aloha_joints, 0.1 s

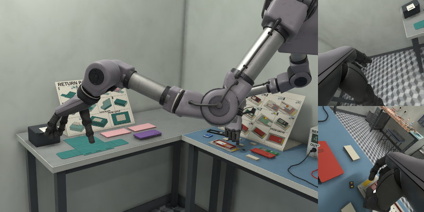R joints -19 34 89 71 -77 -99, 211 -381 29, -9 -1 -100, 2 100 -2, 8, tips 16 29 109, 22 61 110, 5 43 74, -11 40 66, -27 38 59. L joints 22 23 86 23 -72 -2, 592 425 266, 0 0 -100, -100 0 0, 96, tips 15 12 123, 26 -105 124, 5 -106 125, -16 -106 122, -40 -102 103. Torso joints 730. Base. Camera 45 1195 607, 34 -91 -25, -93 -36 4
[0.388, 0.400, 1.502, 0.406, -1.249, -0.027, 1.00, 0.015, 0.012, 0.123, 0.026, -0.105, 0.124, 0.005, -0.106, 0.125, -0.016, -0.106, 0.122, -0.040, -0.102, 0.103, -0.338, 0.585, 1.546, 1.241, -1.345, -1.726, 0.09, 0.016, 0.029, 0.109, 0.022, 0.061, 0.110, 0.005, 0.043, 0.074, -0.011, 0.040, 0.066, -0.027, 0.038, 0.059, 0.730, 0.000, 0.000, 0.000]

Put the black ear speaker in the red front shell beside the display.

[0.388, 0.400, 1.502, 0.407, -1.249, -0.027, 1.00, 0.015, 0.012, 0.123, 0.026, -0.105, 0.124, 0.005, -0.106, 0.125, -0.016, -0.106, 0.122, -0.040, -0.102, 0.103, -0.293, 0.524, 1.522, 1.102, -1.574, -1.998, 0.06, 0.016, 0.031, 0.108, 0.022, 0.058, 0.109, 0.005, 0.043, 0.073, -0.011, 0.040, 0.066, -0.027, 0.037, 0.059, 0.730, 0.000, 0.000, 0.000]
